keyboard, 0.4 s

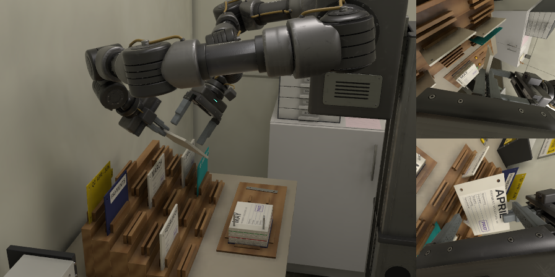R -52 535 1351, -53 73 -43, -56 -68 -47, 110. L -123 529 1342, 56 69 47, 52 -73 44, 5. Base. Camera 830, 0 38 92, 100 0 0

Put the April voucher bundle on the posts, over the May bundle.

R> a2 f4 s2 L> x5
